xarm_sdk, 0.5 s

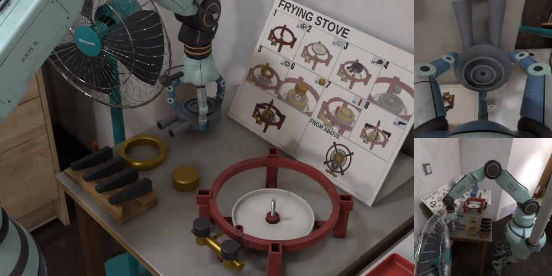R 511 231 47, 0 1 -100, 28 96 1, 97, tips 0 -56 147, 49 28 147, -49 28 147. Base. Camera 3 -892 909, 34 72 -61, 90 -43 -1
arm.set_servo_cartesian([510.7, 230.9, 47.4, 179.4, -0.3, 163.9])
arm.set_gripper_position(580)
arm.move_thumb(0.0, -56.1, 146.7)
arm.move_index(49.1, 27.9, 147.1)
arm.move_middle(-49.1, 28.5, 147.0)
base.move(0.0, 0.0, 0.0)

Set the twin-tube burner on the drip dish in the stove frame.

arm.set_servo_cartesian([504.3, 131.7, 116.7, 179.5, -0.4, 163.9])
arm.set_gripper_position(492)
arm.move_thumb(0.0, -34.7, 144.1)
arm.move_index(19.9, 11.0, 142.0)
arm.move_middle(-19.7, 11.9, 141.9)
base.move(-0.1, 0.0, 0.0)
